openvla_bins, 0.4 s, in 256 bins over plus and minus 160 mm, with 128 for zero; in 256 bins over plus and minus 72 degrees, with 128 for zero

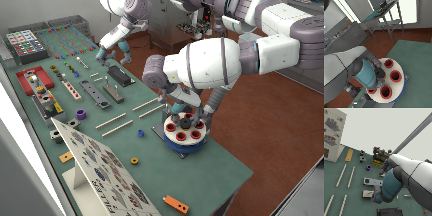R -201 -185 927, -3 75 67, -95 19 -26, 26, tips 24 26 134, 25 90 136, 9 54 93. L 92 51 844, -3 75 66, -98 10 -16, 41, tips 26 -27 153, 34 -89 155, 8 -88 154. Base. Camera 710, 3 -74 -67

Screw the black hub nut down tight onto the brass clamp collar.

128 128 128 128 128 128 56 128 128 128 128 128 128 128 128 128 129 129 128 131 69 75 101 129 130 128 128 126 128 128 126 128 128 128 128
